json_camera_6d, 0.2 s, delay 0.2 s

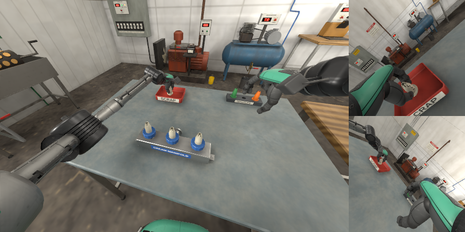R 258 -53 376, 3 50 87, -17 -85 49, 65, tips 15 7 124, 24 87 125, 6 87 125, -10 40 66, -21 39 59. L -27 -162 712, 7 51 86, -33 82 -46, 17, tips 15 -29 125, 24 -61 125, 7 -61 125, -10 -43 56, -22 -42 51. Base. Head 7 35. Camera 430, -2 -73 -68
{"right": {"position": [0.258, -0.053, 0.376], "rotation": [-0.985, 0.163, -0.064, -0.173, -0.853, 0.492], "gripper": 0.065, "thumb": [0.015, 0.007, 0.124], "index": [0.024, 0.087, 0.125], "middle": [0.006, 0.087, 0.125], "ring": [-0.010, 0.040, 0.066], "little": [-0.021, 0.039, 0.059]}, "left": {"position": [-0.027, -0.162, 0.712], "rotation": [0.940, 0.256, -0.224, -0.333, 0.822, -0.462], "gripper": 0.017, "thumb": [0.015, -0.029, 0.125], "index": [0.024, -0.061, 0.125], "middle": [0.007, -0.061, 0.125], "ring": [-0.010, -0.043, 0.056], "little": [-0.022, -0.042, 0.051]}, "base": [0.000, 0.000, 0.000], "head": [0.131, 0.619]}

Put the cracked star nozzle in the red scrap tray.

{"right": {"position": [0.257, -0.053, 0.376], "rotation": [-0.985, 0.163, -0.064, -0.173, -0.854, 0.491], "gripper": 0.065, "thumb": [0.015, 0.006, 0.124], "index": [0.024, 0.087, 0.125], "middle": [0.006, 0.086, 0.125], "ring": [-0.010, 0.040, 0.066], "little": [-0.021, 0.040, 0.059]}, "left": {"position": [-0.027, -0.146, 0.726], "rotation": [0.941, 0.255, -0.224, -0.333, 0.824, -0.459], "gripper": 0.003, "thumb": [0.015, -0.032, 0.125], "index": [0.024, -0.059, 0.125], "middle": [0.007, -0.060, 0.125], "ring": [-0.010, -0.043, 0.056], "little": [-0.021, -0.041, 0.051]}, "base": [0.000, 0.000, 0.000], "head": [0.130, 0.619]}
